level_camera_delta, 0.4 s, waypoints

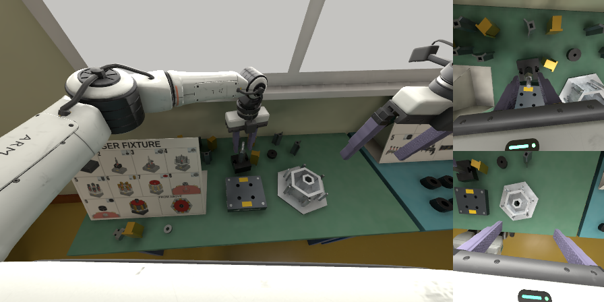R 370 302 227, 0 100 0, 100 0 -1, 128. L 63 454 372, 0 100 0, 97 0 25, 46. Base. Head 1 52. Camera 599, 0 79 62, 100 0 0

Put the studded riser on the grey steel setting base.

L500541500499500499500
